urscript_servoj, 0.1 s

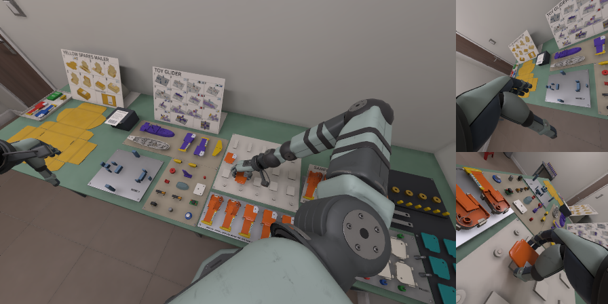R joints 106 67 20 114 -4 5 -102, 391 -279 55, 1 4 -100, 75 66 4, 49, tips 13 7 105, 20 69 105, 5 69 105, -8 34 52. L joints 158 28 28 113 38 -9 -16, 520 212 389, 0 0 -100, -100 0 0, 81, tips 13 10 103, 18 -89 104, 3 -89 105, -11 -90 102. Torso joints 829. Base. Head -31 54. Camera 116 -39 749, 50 -30 -81, -52 -85 0
servoj([1.8497, 1.1726, 0.3413, 1.9811, -0.0689, 0.0933, -1.7881]) # right
rq_move(100) # right
set_thumb([0.013, 0.007, 0.105]) # right
set_index([0.020, 0.069, 0.105]) # right
set_middle([0.005, 0.069, 0.105]) # right
set_ring([-0.008, 0.034, 0.052]) # right
servoj([2.7533, 0.4879, 0.4830, 1.9769, 0.6678, -0.1589, -0.2755]) # left
rq_move(0) # left
set_thumb([0.013, 0.010, 0.103]) # left
set_index([0.018, -0.089, 0.104]) # left
set_middle([0.003, -0.089, 0.105]) # left
set_ring([-0.011, -0.090, 0.102]) # left
set_torso([0.829])
set_base([0.000, 0.000, 0.0000])
set_head([-0.5486, 0.9477])

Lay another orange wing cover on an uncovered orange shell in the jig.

servoj([1.7961, 1.1574, 0.3396, 2.1260, -0.1226, 0.2585, -1.8211]) # right
rq_move(147) # right
set_thumb([0.013, 0.011, 0.105]) # right
set_index([0.020, 0.068, 0.105]) # right
set_middle([0.005, 0.067, 0.105]) # right
set_base([0.000, 0.000, 0.0003])
